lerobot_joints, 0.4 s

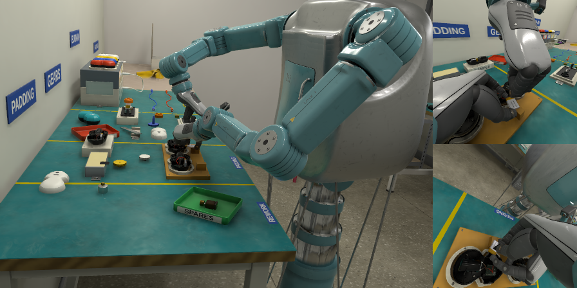R joints 78 53 -93 107 102 -79 -104, 364 -229 75, 17 -3 -98, -88 44 -17, 0, tips 16 41 124, 17 52 125, 7 45 63. L joints 42 2 -78 88 17 -40 78, 368 -217 43, -23 -64 -73, -93 37 -3, 17, tips 15 -24 125, 15 -68 126, 7 -44 66. Torso joints 323. Base. Camera 528 940 431, -20 -93 -31, -98 18 9
{"right_j1.pos": 78.3, "right_j2.pos": 53.0, "right_j3.pos": -92.7, "right_j4.pos": 106.9, "right_j5.pos": 102.0, "right_j6.pos": -79.3, "right_j7.pos": -104.2, "right_grip.pos": 0, "right_thumb_x.pos": 16.3, "right_thumb_y.pos": 40.6, "right_thumb_z.pos": 123.6, "right_index_x.pos": 17.3, "right_index_y.pos": 51.5, "right_index_z.pos": 125.2, "right_middle_x.pos": 6.5, "right_middle_y.pos": 44.5, "right_middle_z.pos": 63.0, "left_j1.pos": 42.1, "left_j2.pos": 2.3, "left_j3.pos": -77.6, "left_j4.pos": 87.6, "left_j5.pos": 16.6, "left_j6.pos": -40.3, "left_j7.pos": 78.1, "left_grip.pos": 18, "left_thumb_x.pos": 14.9, "left_thumb_y.pos": -23.8, "left_thumb_z.pos": 124.9, "left_index_x.pos": 15.3, "left_index_y.pos": -67.7, "left_index_z.pos": 126.1, "left_middle_x.pos": 6.8, "left_middle_y.pos": -44.3, "left_middle_z.pos": 66.2, "t1.pos": 322.5, "forward.pos": 0.0, "left.pos": 0.0, "turn_left.pos": 0.0}

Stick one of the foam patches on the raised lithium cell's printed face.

{"right_j1.pos": 77.9, "right_j2.pos": 52.7, "right_j3.pos": -93.1, "right_j4.pos": 107.1, "right_j5.pos": 100.8, "right_j6.pos": -78.6, "right_j7.pos": -103.7, "right_grip.pos": 0, "right_thumb_x.pos": 18.9, "right_thumb_y.pos": 50.4, "right_thumb_z.pos": 119.9, "right_index_x.pos": 18.4, "right_index_y.pos": 43.3, "right_index_z.pos": 122.1, "right_middle_x.pos": 6.5, "right_middle_y.pos": 44.6, "right_middle_z.pos": 63.0, "left_j1.pos": 42.2, "left_j2.pos": 2.3, "left_j3.pos": -77.7, "left_j4.pos": 87.5, "left_j5.pos": 16.7, "left_j6.pos": -40.2, "left_j7.pos": 78.0, "left_grip.pos": 2, "left_thumb_x.pos": 15.2, "left_thumb_y.pos": -30.9, "left_thumb_z.pos": 123.8, "left_index_x.pos": 15.7, "left_index_y.pos": -60.6, "left_index_z.pos": 124.7, "left_middle_x.pos": 6.8, "left_middle_y.pos": -44.3, "left_middle_z.pos": 66.5, "t1.pos": 322.5, "forward.pos": -0.3, "left.pos": 0.0, "turn_left.pos": 0.0}
